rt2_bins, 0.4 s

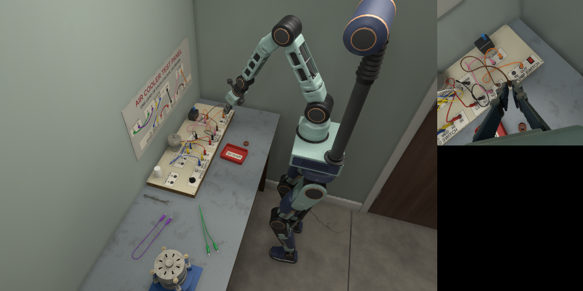R 495 -147 157, 39 -18 -90, -42 -91 0, 11. Base. Camera 92 1110 1245, 24 -65 -72, -95 -32 -2

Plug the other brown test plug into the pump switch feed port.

0 148 105 91 113 94 142 255 128 128 128
